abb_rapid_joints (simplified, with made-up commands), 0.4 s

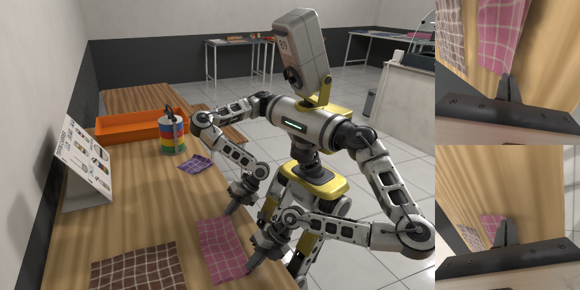R joints 87 9 -122 121 -135 93 53, 355 -55 26, 56 -19 -81, -76 28 -59, 2. L joints 51 58 -79 122 32 -58 -36, 441 177 25, 55 -20 -81, -76 28 -58, 2. Torso joints 397. Base. Camera 848 592 760, -50 -73 -48, -82 57 0
T_ROB_R: MoveAbsJ [86.5,8.7,-121.5,121.4,-134.6,93.1,53.0], v10, fine, tool0;
T_ROB_R: g_MoveTo 2.2;
T_ROB_L: MoveAbsJ [50.9,58.3,-78.8,122.3,32.3,-58.3,-35.6], v10, fine, tool0;
T_ROB_L: g_MoveTo 2.1;
Set_torso [397.2];
Set_base [0.0,0.0,0.0];

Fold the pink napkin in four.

T_ROB_R: MoveAbsJ [87.4,9.6,-121.0,121.1,-133.8,92.3,51.5], v20, fine, tool0;
T_ROB_R: g_MoveTo 30.1;
T_ROB_L: MoveAbsJ [52.0,57.7,-78.4,121.7,33.8,-58.8,-36.5], v30, fine, tool0;
T_ROB_L: g_MoveTo 30.4;
